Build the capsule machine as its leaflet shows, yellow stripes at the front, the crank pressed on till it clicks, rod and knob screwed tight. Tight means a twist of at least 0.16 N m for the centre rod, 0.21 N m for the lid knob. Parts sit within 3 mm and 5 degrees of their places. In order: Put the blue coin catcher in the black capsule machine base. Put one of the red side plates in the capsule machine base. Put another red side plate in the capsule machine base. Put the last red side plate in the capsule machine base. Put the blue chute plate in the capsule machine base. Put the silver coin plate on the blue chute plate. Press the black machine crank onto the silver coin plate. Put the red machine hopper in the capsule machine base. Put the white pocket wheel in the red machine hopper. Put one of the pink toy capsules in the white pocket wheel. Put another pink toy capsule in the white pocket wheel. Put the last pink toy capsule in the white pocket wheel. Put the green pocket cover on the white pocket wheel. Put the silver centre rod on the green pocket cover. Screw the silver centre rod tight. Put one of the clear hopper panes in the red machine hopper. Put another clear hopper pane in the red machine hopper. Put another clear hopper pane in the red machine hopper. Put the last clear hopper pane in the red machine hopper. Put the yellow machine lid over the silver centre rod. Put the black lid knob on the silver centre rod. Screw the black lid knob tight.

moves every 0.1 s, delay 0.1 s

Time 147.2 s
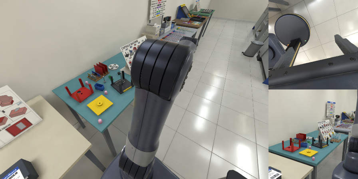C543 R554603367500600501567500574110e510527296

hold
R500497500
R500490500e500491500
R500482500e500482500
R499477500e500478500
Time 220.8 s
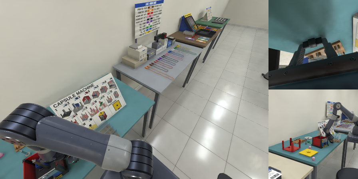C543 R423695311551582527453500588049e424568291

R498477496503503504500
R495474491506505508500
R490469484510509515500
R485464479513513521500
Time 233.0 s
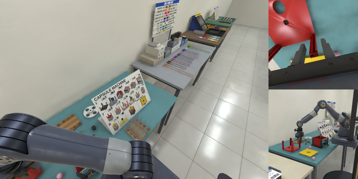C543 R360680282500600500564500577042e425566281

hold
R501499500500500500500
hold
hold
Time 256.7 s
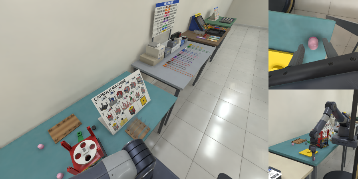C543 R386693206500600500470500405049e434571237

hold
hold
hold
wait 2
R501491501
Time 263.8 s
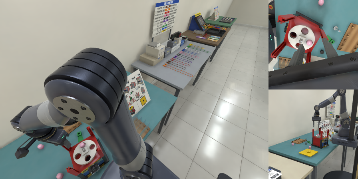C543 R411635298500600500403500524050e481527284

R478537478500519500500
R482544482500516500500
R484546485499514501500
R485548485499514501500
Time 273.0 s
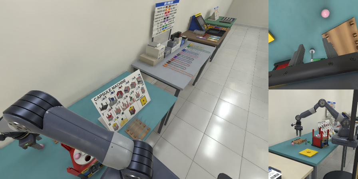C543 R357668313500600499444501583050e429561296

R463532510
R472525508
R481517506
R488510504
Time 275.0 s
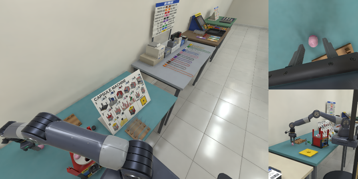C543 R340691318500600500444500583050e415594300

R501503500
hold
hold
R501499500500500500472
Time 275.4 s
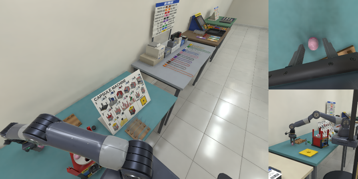C543 R340693318500600500444499583050e414596300

hold
hold
hold
hold
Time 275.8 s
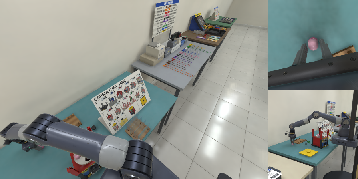C543 R340693318500600500444500583030e414596300

hold
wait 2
R501490500
R503482501
R511478504
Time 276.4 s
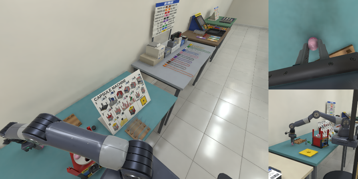C543 R340691318500600500444499583025e414595300

R521478507
R533475511
R543471514
R550468515
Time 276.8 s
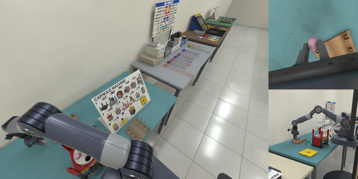C543 R351681322499600501444499583025e420580301

R552467513499499499500
R553467511
R554466509
R554465504
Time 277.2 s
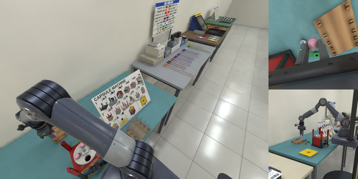C543 R373667327499600500444500583025e434558304

R554465500500499499500
R554466496
R553466492
R552465487
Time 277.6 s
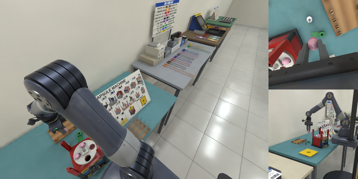C543 R397652326499600500443500582025e454540300

R551466483
R551468479
R550475477499499500500
R545497477
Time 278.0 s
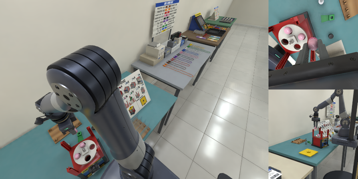C543 R418638318499600500443499582025e477528291

R539521478
R530532482
R523531487
R515524492
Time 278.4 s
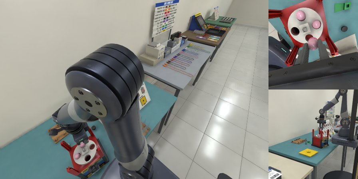C543 R434647309499600499442500582025e487526286

R509516494
R505507497500499500500
hold
R501500501500500500500
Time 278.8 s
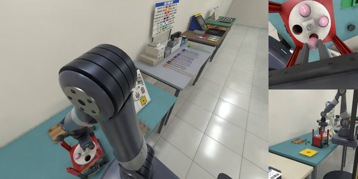C543 R437653307499600499442500581025e484526287

hold
hold
R500499500
R500502500
R499508500
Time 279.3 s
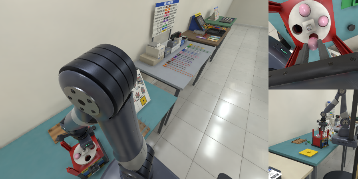C543 R437653307500600500442500581025e484526287

R499511501
R500510501
R500509500
R500509500
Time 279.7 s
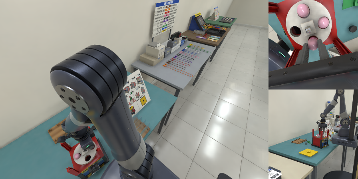C543 R437657307500600499442500581025e480527289

R500508500
R501508500
R501508500
R500508501
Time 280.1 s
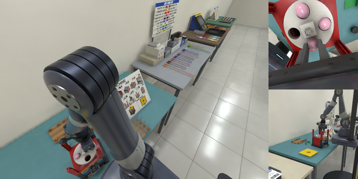C543 R437661307500600499442500581025e476529290

R500506500
hold
hold
R500500500
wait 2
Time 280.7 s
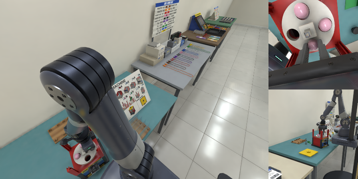C543 R437663307500600500442500581025e474529291

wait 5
R501500500500500500515
R501500500500500500512
hold
hold
hold
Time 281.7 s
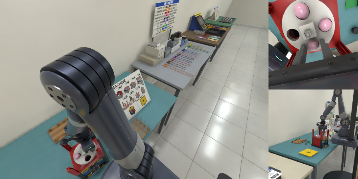C543 R437663307500600500442500581037e474529291

R500493501
R500484501
R499472502500503501500
R496461505500507500500
R492454508500511500500
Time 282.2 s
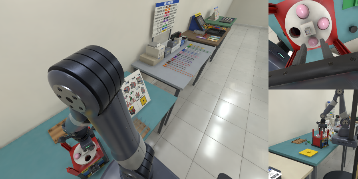C543 R437658307500600500442500582037e481527288

R488452511500515500515
R481465518500524499500
R470483527500537499500
R465506530500542500500
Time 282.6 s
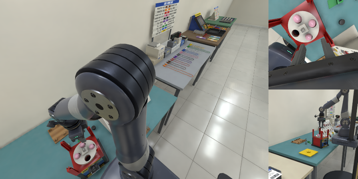C543 R430637313499600500465500594047e490525285

R467525529500540500500
R470535526500536500500
R471538525500534500500
R472538524501534500500
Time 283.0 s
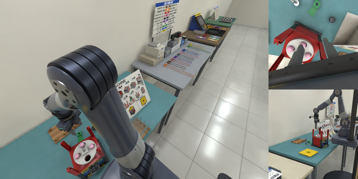C543 R418643324500600500519500598052e472530295

R472539525501535501500
R474542523501532501500
R479544518500526501500
R484544514500520501500
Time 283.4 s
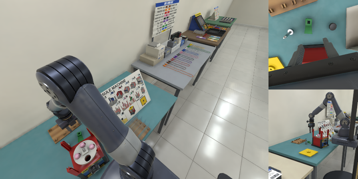C543 R404663336500600500570500572052e454542307

R488543511501515501500
R492536507501510500500
R496524504500506500500
R498512502500503501500
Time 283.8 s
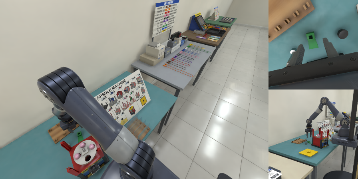C543 R398681341500600500585500553052e442555314

R500504501
hold
hold
R500509496500503500500
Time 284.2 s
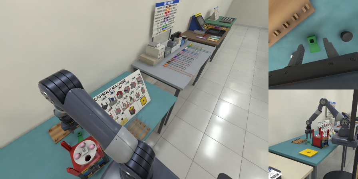C543 R397685342500600500586500550052e441557316

R499518493500505500500
R499521495500504500500
R499519498
R500515499
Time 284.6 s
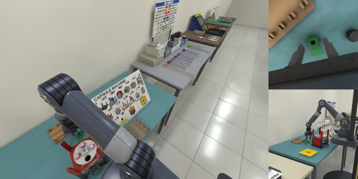C543 R397691340500600500589500546052e437561316

R501510499
R501504500
hold
hold
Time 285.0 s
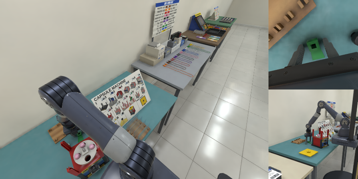C543 R397696340500600500589500546052e435565317

R501499500500500500469
hold
hold
hold
hold
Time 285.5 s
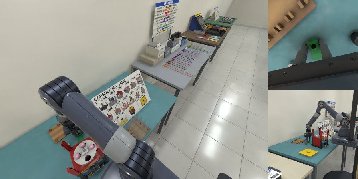C543 R397696340500600500589500546029e435565317

hold
hold
R501499500500500500492
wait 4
R501491499
R502482499
R503476498
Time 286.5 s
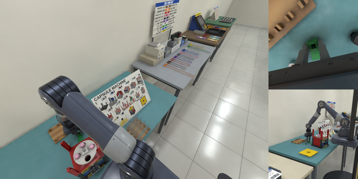C543 R397696340500600500589500546027e436564317

R504472497
R505464495
R507456493500499500500
R508452491
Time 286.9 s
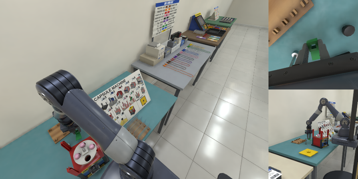C543 R398682338500600500589500546027e442555313

R509451490500499500500
R511452490
R512451489500499500500
R512452487500498499500
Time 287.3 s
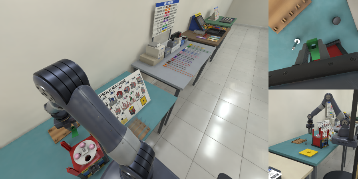C543 R401660334499600500588501547027e454541305

R512453486
R514456484500498500500
R517463482
R524482474499497500500
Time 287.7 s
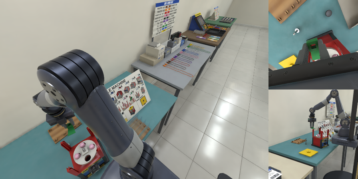C543 R407640328499600501587500550027e469532296

R530503467499496500500
R532515465500496500500
R531520465500496500500
R527522469499497500500
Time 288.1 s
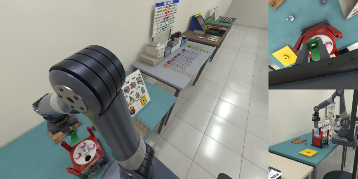C543 R418638314499600501584500554027e480527288

R523521475499497500500
R517516482
R511510488500499500500
R506504494
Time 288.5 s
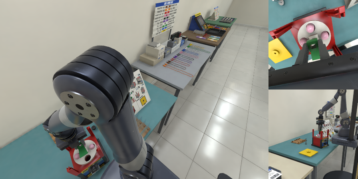C543 R427647303499600500582501557027e483526285

hold
hold
hold
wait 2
R500500501
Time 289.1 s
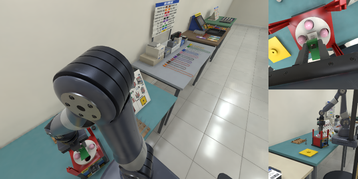C543 R429648301499600500582501558027e484526285

hold
hold
R500500500
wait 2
R501502501
R501504501500499500500
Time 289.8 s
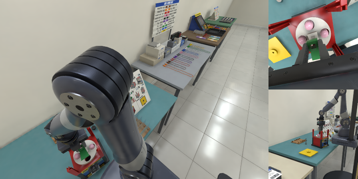C543 R429649301499600500582500558027e483526285

R500505500
R500505500
R500506500
R500506500
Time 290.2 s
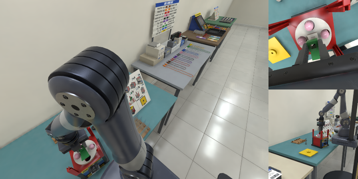C543 R429651301499600500581500558027e481527286

R500505500
R501504501
R501505501
R501506500
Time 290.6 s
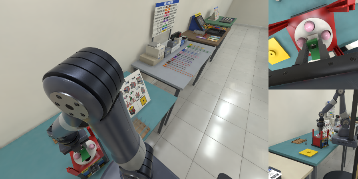C543 R429653301499600500581500558027e479527286

R501505500
R501505500
R500506500
R500507500499500501500
